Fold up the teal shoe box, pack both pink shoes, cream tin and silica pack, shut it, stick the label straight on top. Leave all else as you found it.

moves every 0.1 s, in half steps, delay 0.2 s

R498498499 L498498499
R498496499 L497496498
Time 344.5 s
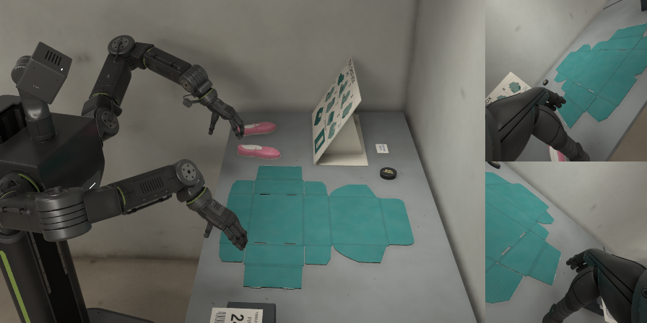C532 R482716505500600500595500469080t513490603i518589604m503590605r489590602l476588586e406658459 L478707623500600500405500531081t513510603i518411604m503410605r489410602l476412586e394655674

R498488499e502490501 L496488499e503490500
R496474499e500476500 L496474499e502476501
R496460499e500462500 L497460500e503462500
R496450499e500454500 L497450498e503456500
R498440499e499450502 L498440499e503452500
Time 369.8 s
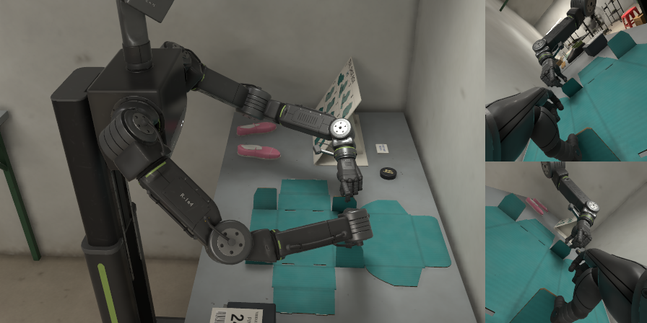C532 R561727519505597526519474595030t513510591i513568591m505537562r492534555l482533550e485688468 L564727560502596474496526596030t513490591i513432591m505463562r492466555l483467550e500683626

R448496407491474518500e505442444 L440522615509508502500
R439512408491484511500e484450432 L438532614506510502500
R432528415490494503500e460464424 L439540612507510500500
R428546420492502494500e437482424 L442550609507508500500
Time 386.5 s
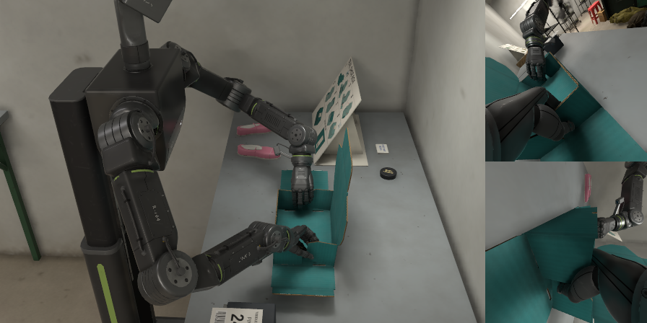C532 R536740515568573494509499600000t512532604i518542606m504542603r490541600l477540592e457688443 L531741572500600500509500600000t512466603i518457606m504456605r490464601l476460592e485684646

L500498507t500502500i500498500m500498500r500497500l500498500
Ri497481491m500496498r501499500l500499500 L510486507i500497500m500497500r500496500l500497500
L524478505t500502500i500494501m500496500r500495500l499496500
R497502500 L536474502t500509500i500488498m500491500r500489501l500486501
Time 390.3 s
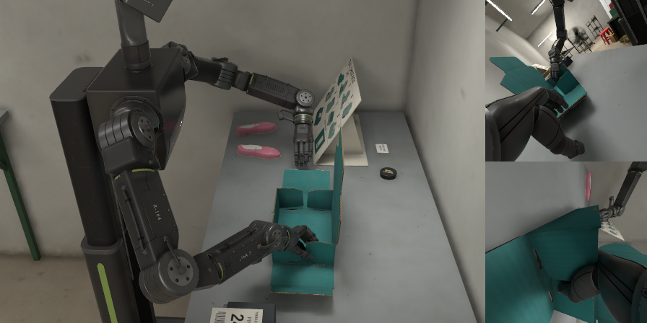C532 R535742517566575493510500600000t512532604i518543606m504542603r490541601l477539592e457688444 L537734622498596471509529595060t512497604i518425605m504424605r490424602l478426592e475672663

L507524500502502501500e518506486
L513546500503504500500e531516473
L510538487497504500500e531520473
L503512472489502501500
L497490465489500501500
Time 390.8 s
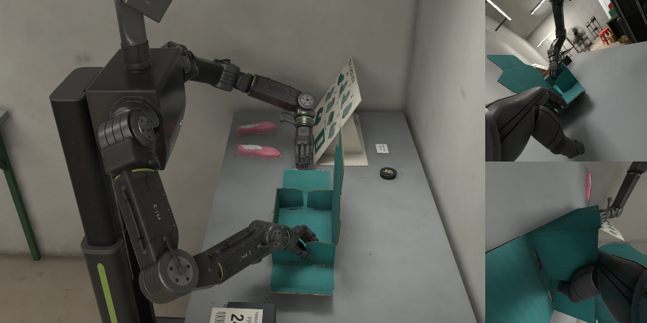C532 R535742517566575493510500600000t512532604i518543606m504542603r490540601l477539592e457688444 L538737622497596471510529595060t512497604i518425605m504424605r490424602l478426592e477673661

L494486462
L495488461i500498500m499495501
Rt507530484 L493492457i500497500m499493501
L493498450i500497500r500498500
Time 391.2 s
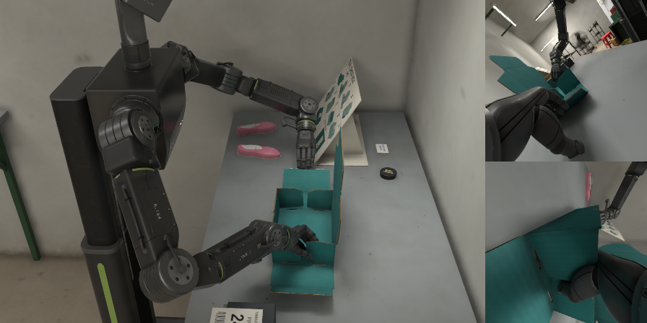C532 R535742517566575493510500600000t512532604i518543606m504542603r490540601l477539592e457688444 L538737618496594465510535593057t512497604i518427605m504429604r490425602l478426592e478675659

L491504443502502501500i500499500m498492501r500499500
L492504441494502501500m498497502
L496490446483500502500i500501500m499500501
L493472447469500504500m500500501
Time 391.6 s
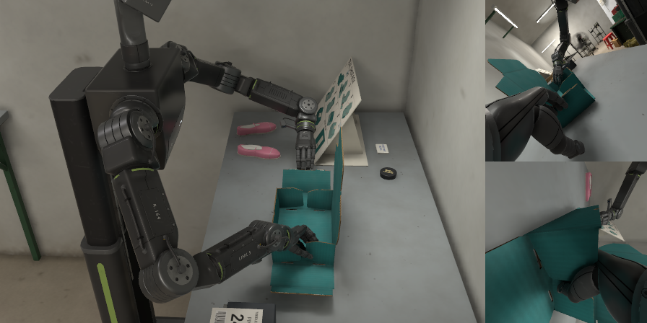C532 R535742517566574494510500600000t512532604i518543606m504542603r490540601l477539592e457688444 L537735611496593464511536593063t512497604i518424605m503421605r490424602l478426592e478675659

L492464441461500505500m500501500
L492468438461500505500
L493476444468500503500e502522481
L493484447472500504500m501498500e502520481
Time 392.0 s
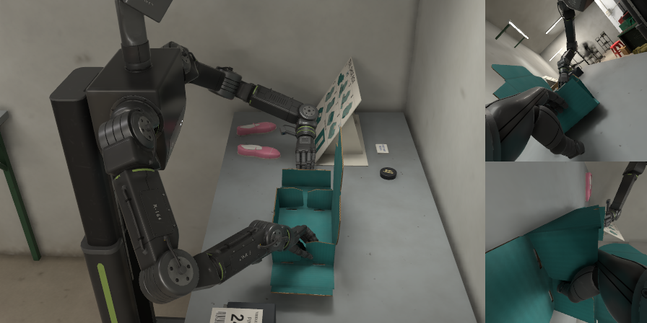C532 R535742517566575493510500600000t513532604i518543606m504542603r490540601l477539592e457688443 L536732601494587450510550586061t512497604i518424605m502424606r490424602l478425592e477679657

L493486447476500502500i500499500
L491490443483500502500
Rt507530484r500500501 L492490438
L490494437
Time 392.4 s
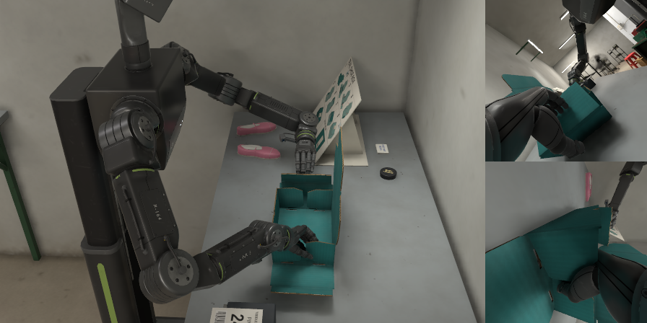C532 R535742517566575494510500600000t513532604i518543606m504542603r490540601l477539592e457688444 L535728591492576435509566575060t512497604i518425605m503425606r490424602l477425592e478683653

L490494437503500500500
Rr500497499 L492494438520500497500
L492494438538500496500
L492498441550500493500m500501499
